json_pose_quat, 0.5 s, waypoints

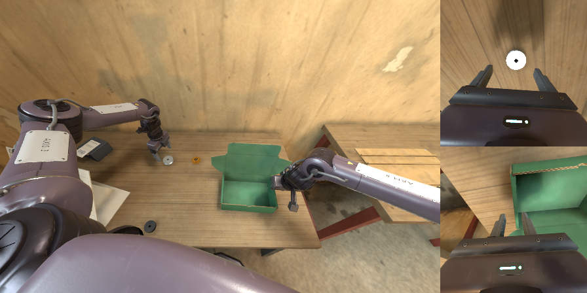R 493 -107 111, 27 8 -96, -27 96 1, 34. L 506 496 86, 0 0 -100, 100 0 0, 90. Base. Head 20 48. Camera 132 34 712, 63 23 -75, 34 -94 0
{"right": {"position": [0.493, -0.107, 0.111], "rotation": [0.141, -0.133, 0.981, 0.024], "gripper": 0.034}, "left": {"position": [0.506, 0.496, 0.086], "rotation": [0.002, -0.706, -0.708, 0.001], "gripper": 0.090}, "base": [0.000, 0.000, 0.000], "head": [0.348, 0.837]}

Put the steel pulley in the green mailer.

{"right": {"position": [0.492, -0.110, 0.112], "rotation": [0.142, -0.133, 0.981, 0.025]}, "left": {"position": [0.505, 0.493, 0.089], "rotation": [0.002, -0.706, -0.708, 0.000]}, "base": [0.002, 0.010, -0.023]}
